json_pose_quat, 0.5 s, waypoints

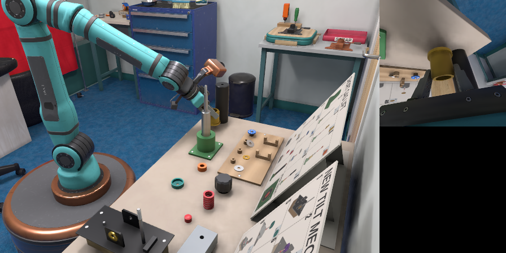R 657 73 69, 58 30 -76, -46 89 0, 45. Camera 781 -970 606, -18 85 -50, 98 19 -3
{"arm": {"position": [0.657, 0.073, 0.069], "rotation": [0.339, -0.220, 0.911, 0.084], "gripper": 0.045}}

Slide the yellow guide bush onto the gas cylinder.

{"arm": {"position": [0.638, 0.002, 0.248], "rotation": [0.349, -0.102, 0.931, 0.036], "gripper": 0.036}}
